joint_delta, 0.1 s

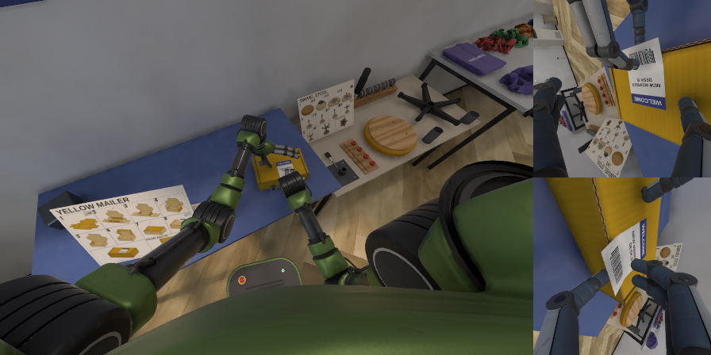R joints -14 -13 119 -11 -97 22, 493 -202 98, 77 -23 -60, 61 -4 79, 25, tips 0 -22 146, 12 20 146, -12 19 146. L joints -30 32 72 6 -100 -77, 551 -179 154, -20 -70 -68, 25 64 -73, 126, tips 0 82 142, 12 -80 143, -12 -80 143. Torso joints 644. Base. Camera 98 -15 852, 48 -10 -87, -20 -98 0

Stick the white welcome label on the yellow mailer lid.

R500500500500500500499t500501499i500499500m500500500 L498496492495510500500t500500500i500500500m500500500 B500500500
